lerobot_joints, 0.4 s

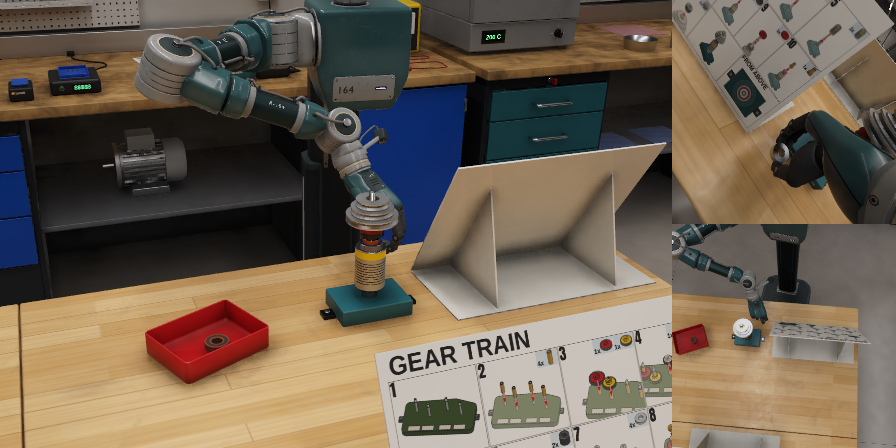R joints 95 44 -119 131 36 -54 76, 426 -26 932, 1 0 -100, 84 54 1, 25, tips 15 27 124, 24 67 126, 6 67 125, -10 42 57, -22 41 51. Torso joints 735. Base. Camera 1736 -421 1583, -89 21 -41, 22 97 1
{"j1.pos": 94.8, "j2.pos": 43.8, "j3.pos": -118.7, "j4.pos": 131.1, "j5.pos": 35.7, "j6.pos": -53.8, "j7.pos": 76.3, "grip.pos": 26, "thumb_x.pos": 14.9, "thumb_y.pos": 26.8, "thumb_z.pos": 124.0, "index_x.pos": 23.9, "index_y.pos": 67.3, "index_z.pos": 125.7, "middle_x.pos": 6.5, "middle_y.pos": 66.9, "middle_z.pos": 124.7, "ring_x.pos": -9.7, "ring_y.pos": 41.6, "ring_z.pos": 56.6, "little_x.pos": -21.6, "little_y.pos": 41.3, "little_z.pos": 51.2, "t1.pos": 735.5, "forward.pos": 0.0, "left.pos": 0.0, "turn_left.pos": 0.0}

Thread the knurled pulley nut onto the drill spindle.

{"j1.pos": 116.0, "j2.pos": 46.2, "j3.pos": -126.8, "j4.pos": 126.1, "j5.pos": 73.5, "j6.pos": -32.0, "j7.pos": 32.3, "grip.pos": 10, "thumb_x.pos": 17.0, "thumb_y.pos": 44.0, "thumb_z.pos": 119.0, "index_x.pos": 22.0, "index_y.pos": 56.3, "index_z.pos": 122.7, "middle_x.pos": 6.0, "middle_y.pos": 59.6, "middle_z.pos": 122.2, "ring_x.pos": -10.3, "ring_y.pos": 42.5, "ring_z.pos": 55.7, "little_x.pos": -21.4, "little_y.pos": 41.7, "little_z.pos": 50.7, "t1.pos": 735.7, "forward.pos": 0.0, "left.pos": 0.1, "turn_left.pos": 0.0}
